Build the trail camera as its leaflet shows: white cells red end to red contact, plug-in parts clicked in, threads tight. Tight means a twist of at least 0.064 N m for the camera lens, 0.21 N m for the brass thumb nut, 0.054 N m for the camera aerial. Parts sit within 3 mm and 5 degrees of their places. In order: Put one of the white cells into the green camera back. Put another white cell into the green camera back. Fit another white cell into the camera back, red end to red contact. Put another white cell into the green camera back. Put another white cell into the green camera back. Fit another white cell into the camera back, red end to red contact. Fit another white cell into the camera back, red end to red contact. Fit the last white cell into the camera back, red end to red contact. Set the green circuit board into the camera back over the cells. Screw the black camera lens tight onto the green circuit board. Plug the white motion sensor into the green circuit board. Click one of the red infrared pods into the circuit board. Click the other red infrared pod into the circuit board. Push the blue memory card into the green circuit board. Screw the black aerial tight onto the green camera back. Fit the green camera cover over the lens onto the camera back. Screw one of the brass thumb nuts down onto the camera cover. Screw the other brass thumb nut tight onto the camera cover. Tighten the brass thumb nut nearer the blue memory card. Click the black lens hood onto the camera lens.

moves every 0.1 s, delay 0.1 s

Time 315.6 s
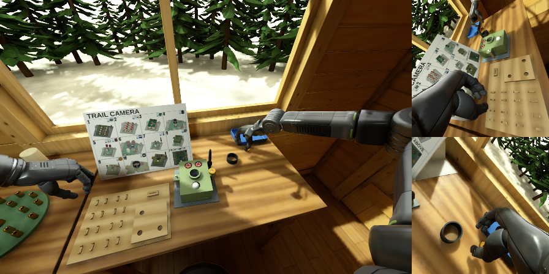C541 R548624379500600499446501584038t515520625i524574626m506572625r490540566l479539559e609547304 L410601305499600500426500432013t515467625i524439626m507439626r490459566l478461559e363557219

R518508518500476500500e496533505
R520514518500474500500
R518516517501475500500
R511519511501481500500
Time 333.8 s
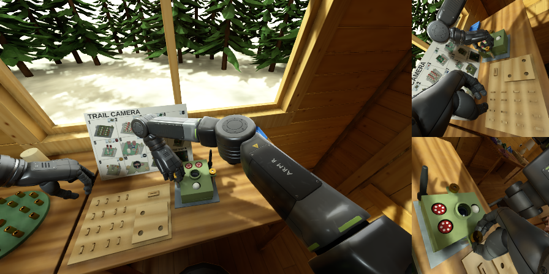C541 R472622334500600500564500423020t514527624i524563625m506561625r490540563l479539557e521562319 L410601305500600500426500432013t515467625i524439626m507439626r490459566l478461559e364557219

R502499500500558500500t502509498r500500497l500500498e540507514
R502499499500558500500t502510497i499494498m500495498r500500497l500500498
R502499499500559500500t502512497i499493498l500500498e558502512
R502499499500559501500m500495498r500501497l500501498
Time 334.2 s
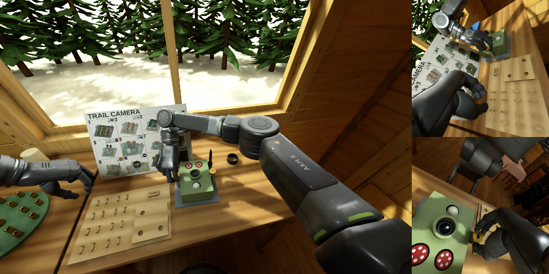C541 R472623334501600501484501401019t514527624i524562625m506561625r490540559l479540554e537565325 L410601305500600500426500432013t515467625i524439626m507439626r490459566l478461559e364557219

R503499499500559501500l500501498e560495504
R503499498500556501500t504512497l500501498
R502499498500552501500e543482498
R502499497500548501500r500501499l500501499e532471497
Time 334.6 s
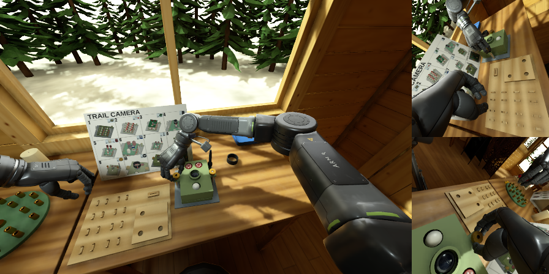C541 R472623335501600500416501445019t513527624i524562625m506561625r490541557l478541552e560564326 L410601305500600500426500432013t515467625i524439626m507439626r490459566l478461559e363557219

R502499497500539501500
R502499497500532500500
R502499496500529500500r499502499
R502499496500528500500e496471497
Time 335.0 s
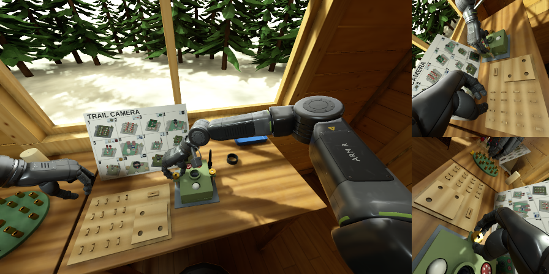C541 R472623335501600500400501498019t513528624i524562625m506561625r490542556l478542551e569552325 L410601305500600500426500432013t515467625i524439626m507439626r490459566l478461559e363557219

R502499495500527500500e499489499 Le500499500
R501499495500527500500e502510501
R501499495500527500500e504525502
R501499496501528500500t506512497e501534503
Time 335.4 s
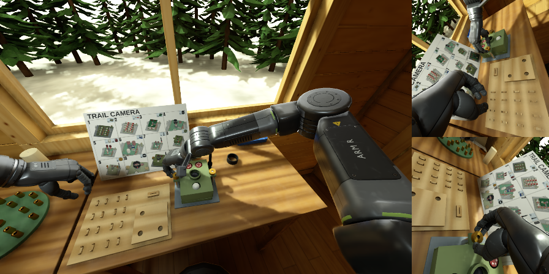C541 R472623335500600499407501538019t513528624i524562625m506562625r490543556l478542551e569547324 L410601305500600500426500432013t515467625i524439626m507439626r490459566l478461559e363557218

R501499496501538499500e490534503
R500499496500549499500e473524504
R499499496500556500500e459513504
R499499496501558500500e450510503
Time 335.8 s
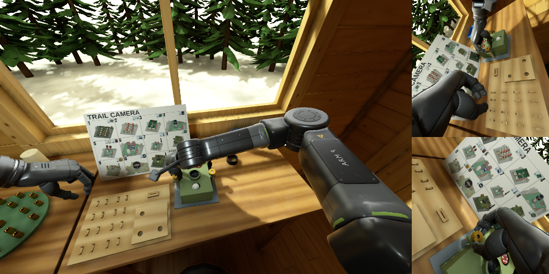C541 R472623335500600499446501584019t514528624i524563625m506562625r490543556l478542551e565560326 L410602305499600500426500432013t515467625i524439626m507439626r490459566l478461559e363557218

R499499496501558500500e445505500
R499499497501558499500e444508496
R498499497501559499500
R499499497500559499500e452518489
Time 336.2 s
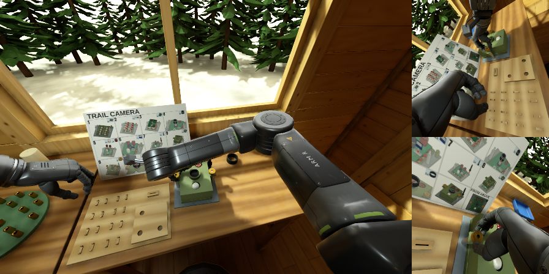C541 R472622335500600499528501596019t514528624i524563625m506562625r490543556l478542551e545563326 L410601305499600500426500432013t515467625i524439626m507439626r490459566l478461559e363557219

R499499498500558499500e457496489
R499499498500556499500t505510498i498492498m500493498e460479489
R499498499501542500500e470481491
R499498499500524500500
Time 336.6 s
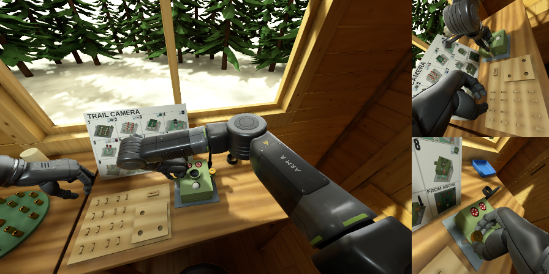C541 R473623334500600500589500545019t515529624i524564626m506562625r490543556l478542551e528563322 L410601305499600500426500432013t515467625i524439626m507439626r490459566l478461559e363557219

R500499500500513500500e492496497
R499499500500509500500
R499499500500509500500t501510497i499491497e494497497
R499499500500509501500
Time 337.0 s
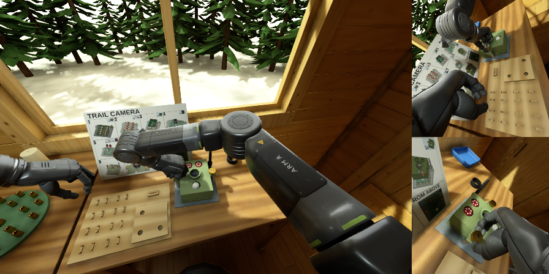C541 R473622334500600500597500526019t516528624i523564626m506561626r490543556l478542551e523560321 L410601305499600500426500432013t515467625i524439626m507439626r490459566l478461559e363557219

R499499500500509500500e495497497
R499499500500508500500
R498499498500507500500e491488496
R498500496499507500500e482462490
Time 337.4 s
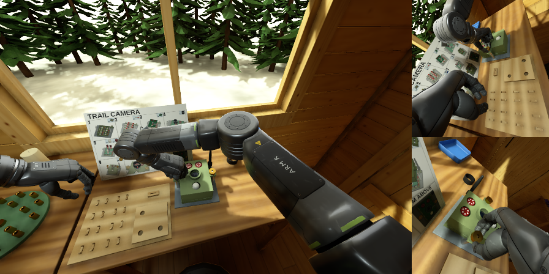C541 R472623334500600500599500512019t515528624i524564625m506561626r490543556l478542551e522560320 L410601305499600500426500432013t515467625i524439626m507439626r490459566l478461559e363557219

R500499499500509500500e479451485
R500498501501510501500e484467487
R500498501501507501500t500509498
R500499501500503501500
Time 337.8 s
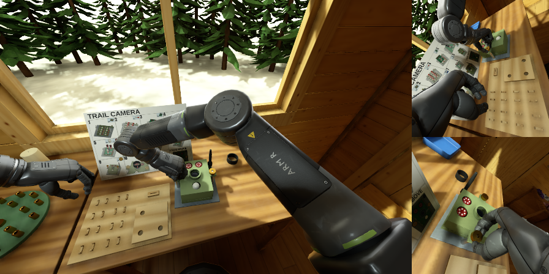C541 R472623334500600500600500499019t516529623i524564625m507561626r490543556l478542551e515545316 L410601305500600500426500432013t515467625i524439626m507439626r490459566l478461559e364557219

hold
R500499500
R501499500500500500500
hold
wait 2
